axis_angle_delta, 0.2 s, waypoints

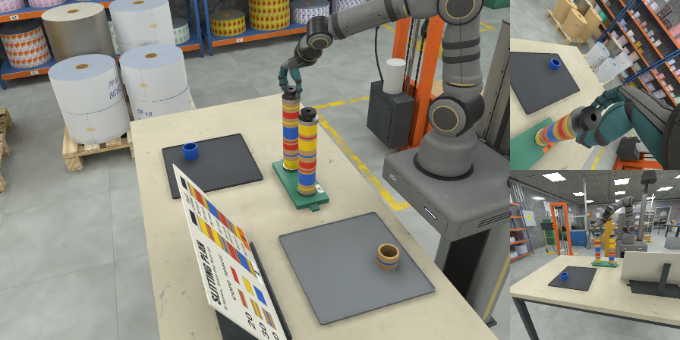R 354 -317 1070, -1 2 -100, 21 -98 -2, 49, tips 13 8 104, 18 70 105, 3 70 105. Base. Camera 824 749 1646, -25 -77 -59, -94 35 -5

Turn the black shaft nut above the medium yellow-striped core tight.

position: 0.1 -0.1 0.2; rotation: -0.01 -0.04 1.00 25.4; gripper: 5.0; thumb: 0.0 -0.1 0.0; index: 0.0 0.0 0.0; middle: 0.0 0.0 0.0
base: 0.0 0.0 0.0
